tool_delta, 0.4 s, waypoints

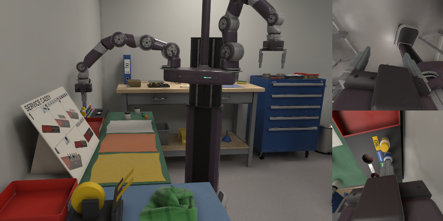R -500 331 1618, 0 100 0, -99 0 -12, 0. L 531 78 1365, 0 100 0, -93 0 36, 94. Base. Camera 431, 0 22 97, 100 -1 0

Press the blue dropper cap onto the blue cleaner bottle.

R499501497501500500500 L502505498500500500500 B500500500
